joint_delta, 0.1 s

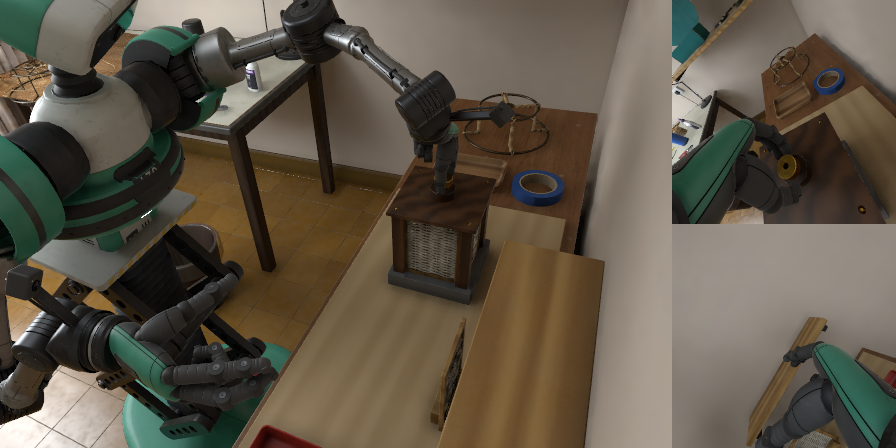R joints 5 24 19 138 -140 47 -85, 510 -256 1143, 66 74 9, 75 -65 -10, 96, tips 15 -12 123, 23 106 124, 6 106 125, -10 40 67, -22 39 60. L joints 115 22 -109 67 85 -113 135, 584 216 1026, 1 0 -100, 14 -99 0, 39, tips 15 -20 124, 24 -74 126, 7 -74 125, -10 -42 63, -22 -40 57. Torso joints 242. Base. Camera 771 -498 1533, -39 67 -63, 90 43 -10

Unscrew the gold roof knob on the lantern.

R499498499500499499498500t500500500i500500500m500500500r500500500l500501501 L547590474672426624321501t500500500m500500500r500500502l501501502 T501 B500500500
